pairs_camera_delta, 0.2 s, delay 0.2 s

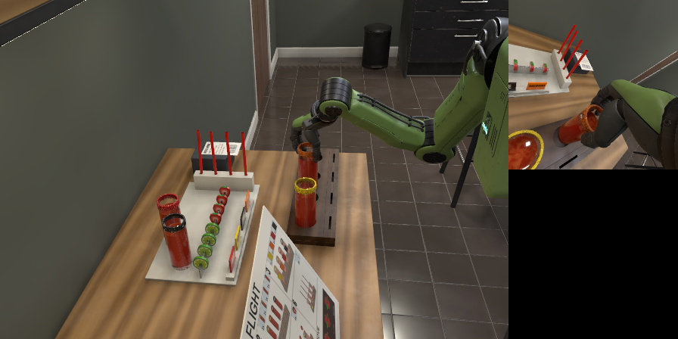R 140 -44 1208, 15 80 58, -53 -44 73, 45, tips 15 15 124, 24 75 125, 6 75 126, -10 43 56. Base. Camera 1644, -6 -84 -55

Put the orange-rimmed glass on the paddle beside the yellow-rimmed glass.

position x=+3 y=+12 z=+7 rotation rx=-0.1 ry=-0.9 rz=-0.5 grip=-15 thumb thumb_x=+1 thumb_y=+21 thumb_z=-4 index index_x=-1 index_y=-11 index_z=-2 middle middle_x=+0 middle_y=-11 middle_z=-3 ring ring_x=+0 ring_y=-1 ring_z=+0 | base forward=+0 left=+0 turn_left=+0.0
